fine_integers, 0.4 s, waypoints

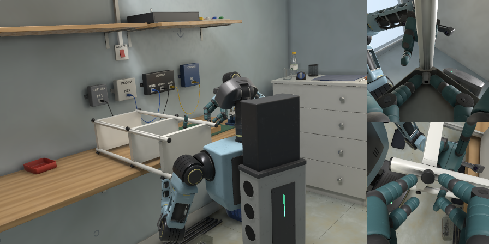R 311 -19 983, -15 63 -76, 89 42 18, 26, tips 18 -21 131, 19 21 131, -19 21 131, -19 -20 131. L 315 33 960, -20 -70 68, -19 71 68, 112, tips 19 92 115, 19 -92 115, -19 -14 131, -19 10 131. Base. Camera -992 760 1346, 87 -43 -23, -45 -89 -8
31136,-1890,98283,-13053,-22121,-6855,2592,1804,-2113,13081,1857,2099,13103,-1857,2062,13087,-1857,-2039,13096,31480,3274,96010,7745,-2715,1004,11170,1903,9231,11498,1857,-9165,11519,-1857,-1433,13124,-1857,994,13109,0,0,0

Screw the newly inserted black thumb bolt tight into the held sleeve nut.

31990,-757,98553,-3894,-27046,-10305,2576,1800,-2118,13077,1857,2116,13053,-1857,2032,13075,-1857,-2047,13077,31481,3296,96009,7742,-2719,1004,11170,1902,9236,11496,1857,-9184,11502,-1857,-266,12680,-1857,-251,12529,14,-14,0
